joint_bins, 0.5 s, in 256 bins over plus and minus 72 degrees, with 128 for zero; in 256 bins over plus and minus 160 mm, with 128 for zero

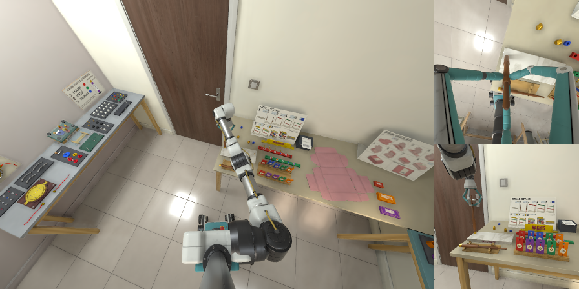R joints 67 -7 -23 40 20 -104 143, 743 -95 217, 0 0 -100, -53 -85 0, 13, tips 0 -14 167, 11 6 167, -11 6 166. Torso joints 466. Base. Camera 50 -6 1197, 53 -1 -85, -3 -100 0

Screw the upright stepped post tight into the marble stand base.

128 135 111 134 147 128 31 29 128 125 128 131 129 129 125 130 129 128 128 128 128
